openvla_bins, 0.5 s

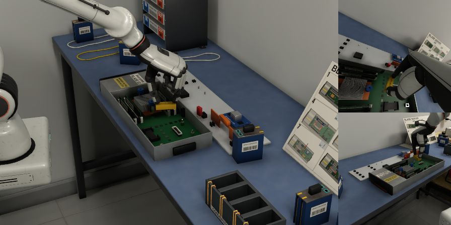R 0 -47 1743, 3 86 51, 100 -5 4, 25, tips 21 29 178, 22 85 180, 9 64 89, -14 60 79, -31 59 72. Base. Camera 1805, -2 -87 -49

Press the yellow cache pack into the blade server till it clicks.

112 139 109 130 210 174 17 128 128 128 128 128 128 128 128 128 128 128 128 128 128 128 128 128 128
